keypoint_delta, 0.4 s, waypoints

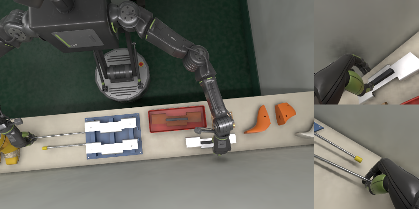R -665 966 -91, 18 98 2, 9 0 -100, 0, tips 8 45 121, 18 46 122, 7 44 66, -10 42 60, -22 40 55. L 293 911 -114, 17 98 2, -10 0 100, 29, tips 15 -25 124, 24 -69 125, 6 -69 125, -10 -40 66, -22 -39 59. Base. Camera 1861, 0 100 9, 100 0 0

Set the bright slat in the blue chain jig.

R500500500500499500500499500t509498502i499506502m500500501r500500500l501500499 L501540500500499491498499507t500495499i500501500m500502500r500500500l500500500
